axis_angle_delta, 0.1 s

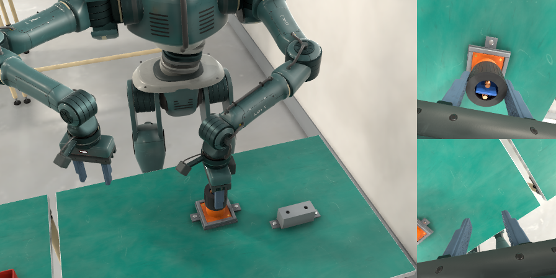R 470 -275 159, 1 0 -100, -35 -94 0, 52. L 510 8 77, -1 0 -100, -100 -3 1, 56. Base. Camera 1252 -157 958, -72 14 -67, 20 98 -1

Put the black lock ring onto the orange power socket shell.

right position: 0.0 0.0 0.0
left position: 0.1 0.1 -0.1; rotation: 0.00 0.00 -1.00 23.6; gripper: 4.5
